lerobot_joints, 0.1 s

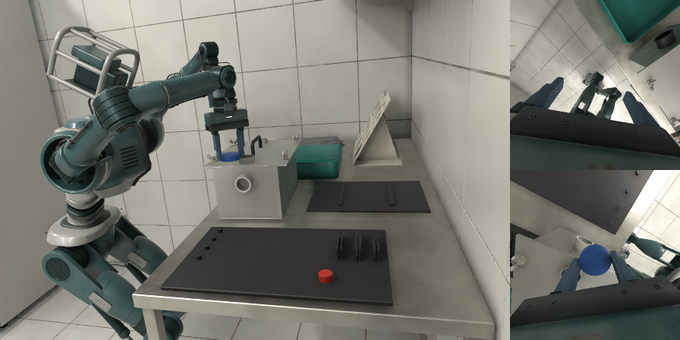R joints 123 31 -103 88 -62 96 113, 469 -139 215, -1 -1 -100, -84 -53 1, 55. L joints 158 64 -119 106 -54 114 -108, 327 329 302, 0 0 -100, 49 -87 0, 110. Torso joints 266. Base. Camera 710 -1176 464, -16 95 -27, 99 14 -10
{"right_j1.pos": 122.5, "right_j2.pos": 30.7, "right_j3.pos": -103.3, "right_j4.pos": 87.7, "right_j5.pos": -62.4, "right_j6.pos": 96.0, "right_j7.pos": 112.7, "right_grip.pos": 50, "left_j1.pos": 157.7, "left_j2.pos": 63.9, "left_j3.pos": -119.4, "left_j4.pos": 106.0, "left_j5.pos": -53.7, "left_j6.pos": 113.8, "left_j7.pos": -108.1, "left_grip.pos": 100, "t1.pos": 266.2, "forward.pos": 0.0, "left.pos": 0.0, "turn_left.pos": 0.0}

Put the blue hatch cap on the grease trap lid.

{"right_j1.pos": 121.4, "right_j2.pos": 21.4, "right_j3.pos": -101.0, "right_j4.pos": 79.5, "right_j5.pos": -61.7, "right_j6.pos": 96.4, "right_j7.pos": 110.2, "right_grip.pos": 41, "left_j1.pos": 157.7, "left_j2.pos": 63.9, "left_j3.pos": -119.4, "left_j4.pos": 106.0, "left_j5.pos": -53.6, "left_j6.pos": 113.8, "left_j7.pos": -108.1, "left_grip.pos": 100, "t1.pos": 266.2, "forward.pos": 0.0, "left.pos": 0.1, "turn_left.pos": 0.0}
